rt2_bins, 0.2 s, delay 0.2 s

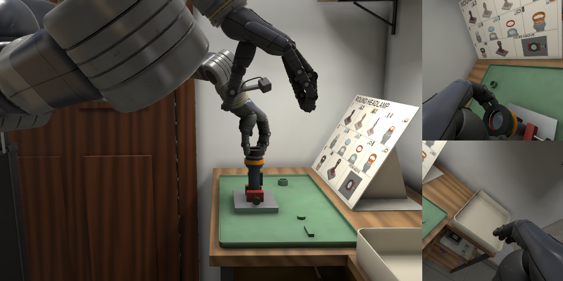R 433 -130 316, 0 0 -100, 100 0 0, 96, tips 15 -12 123, 21 106 124, 4 106 125, -13 107 122, -28 104 102. L 457 273 159, 0 0 -100, -64 -77 0, 47, tips 15 -15 124, 24 -77 126, 6 -77 125, -10 -43 56, -22 -42 51. Base. Camera 357 -712 372, -1 98 -19, 100 1 -2

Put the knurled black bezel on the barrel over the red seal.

0 128 128 128 128 128 128 0 128 128 128 128 128 128 128 128 128 128 128 128 128 128 128 128 128 126 128 128 128 170 128 128 128 128 128 128 128 128 128 128 128 128 128 128 128 128 128 128
